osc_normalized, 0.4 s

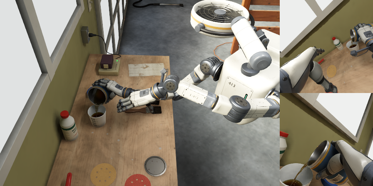R 497 -557 169, 49 -64 -59, 13 -61 78, 96, tips 17 -11 123, 21 109 122, 4 106 126, -13 107 121, -29 104 102. L 520 -239 317, 15 -14 -98, -72 67 -20, 96, tips 15 24 116, 21 -119 118, 4 -119 118, -13 -119 114, -28 -114 95. Camera 988 301 1119, -48 -53 -70, -74 67 0

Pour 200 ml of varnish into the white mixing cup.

[-0.013, -0.008, -0.031, 0.064, -0.110, 0.000, -0.86, 0.000, 0.000, 0.000, 0.000, 0.000, 0.000, 0.000, 0.000, 0.000, 0.000, 0.000, 0.000, 0.000, 0.000, 0.000, 0.000, 0.000, 0.000, 0.000, 0.000, 0.000, -1.00, 0.000, 0.000, 0.000, 0.000, 0.000, 0.000, 0.000, 0.000, 0.000, 0.000, 0.000, 0.000, 0.000, 0.000, 0.000]
